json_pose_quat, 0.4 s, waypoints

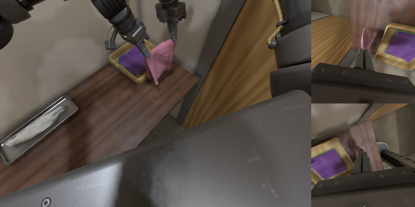R 558 -262 232, -24 -16 -96, -90 -33 28, 2. L 505 -126 231, -12 -41 -91, 90 33 -27, 3. Base. Camera 110 -22 606, 43 -16 -89, -34 -94 0
{"right": {"position": [0.558, -0.262, 0.232], "rotation": [0.133, 0.812, -0.565, -0.052], "gripper": 0.002}, "left": {"position": [0.505, -0.126, 0.231], "rotation": [0.062, 0.539, 0.814, -0.209], "gripper": 0.003}, "base": [0.000, 0.000, 0.000]}

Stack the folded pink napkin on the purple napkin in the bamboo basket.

{"right": {"position": [0.570, -0.269, 0.221], "rotation": [0.150, 0.849, -0.505, -0.048], "gripper": 0.003}, "left": {"position": [0.501, -0.141, 0.219], "rotation": [0.070, 0.482, 0.847, -0.215], "gripper": 0.004}}
